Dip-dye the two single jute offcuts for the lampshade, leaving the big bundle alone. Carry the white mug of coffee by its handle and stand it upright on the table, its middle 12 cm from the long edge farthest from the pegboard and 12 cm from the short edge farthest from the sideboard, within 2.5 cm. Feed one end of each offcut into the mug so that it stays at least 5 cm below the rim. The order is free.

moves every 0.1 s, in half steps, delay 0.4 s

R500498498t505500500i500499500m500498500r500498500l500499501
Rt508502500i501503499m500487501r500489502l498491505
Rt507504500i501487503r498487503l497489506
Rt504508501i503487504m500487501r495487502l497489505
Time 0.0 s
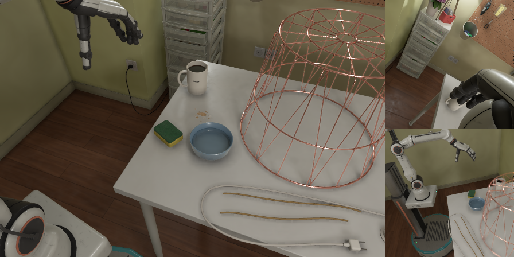C547 R439608429500600500551500586137t521485675i530648677m506649678r482650673l460647646e406546296

Rt502513501i503487503m500487500r495487502l497489505
Rt502515501i501487502m500488499r496487501l498489504
Rt501512500i500487502m500492499r499487500l498488504
Ri499487501r501487500l498488503
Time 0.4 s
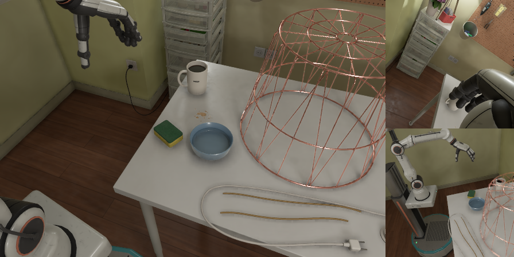C547 R439608429500600500551500586130t529488676i531641679m506637679r481638675l457637651e406546296

Ri499487501r502488499l499488503
Ri499487500m500499500r502488499l499488502
Ri499487500r502488498l500488502
Ri499487499r501488498l501489501
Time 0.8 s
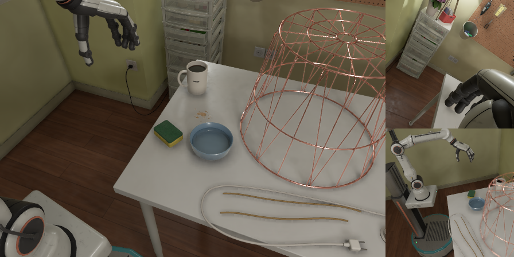C547 R439608429500600500551500586098t531505677i533624682m506623678r476621676l454622657e406546296

Ri499487499r501488498l503489501
Ri499487498r501488497l504490500
Ri499488498r502489497l504490500
Ri499492498r502489496l504490499
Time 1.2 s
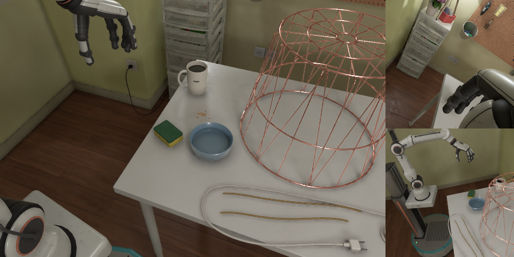C547 R439608429500600500551500586087t531506676i531607683m506622678r479604674l453606660e406546296

R502498496i500494498r502489496l504490499
Rr501489495l504490498
Ri500497499r501489495l504490498
Rr501490495l504490498
